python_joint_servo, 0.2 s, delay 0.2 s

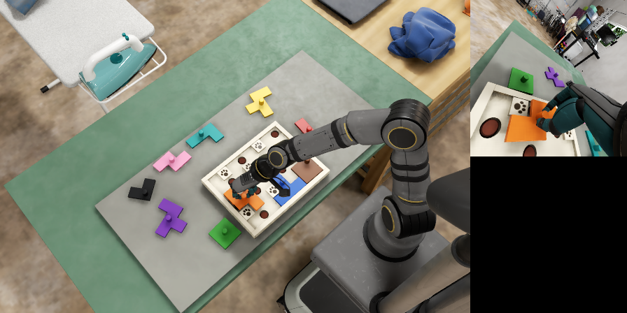R joints 28 22 54 125 23 13 -60, 408 219 74, 0 0 -100, 53 85 0, 5, tips 13 26 104, 14 49 105, 6 38 53. Torso joints 564. Base. Camera 4 559 1323, 36 -29 -89, -66 -75 -3
arm.servo_j([0.485, 0.378, 0.937, 2.177, 0.395, 0.226, -1.044])
arm.gripper.move(0.005)
arm.move_thumb(0.013, 0.026, 0.104)
arm.move_index(0.014, 0.049, 0.105)
arm.move_middle(0.006, 0.038, 0.053)
torso.move(0.564)
base.move(0.000, 0.000, 0.000)

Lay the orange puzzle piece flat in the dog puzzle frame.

arm.servo_j([0.436, 0.380, 0.892, 2.177, 0.384, 0.208, -1.015])
arm.gripper.move(0.000)
arm.move_thumb(0.015, 0.038, 0.100)
arm.move_index(0.015, 0.038, 0.101)
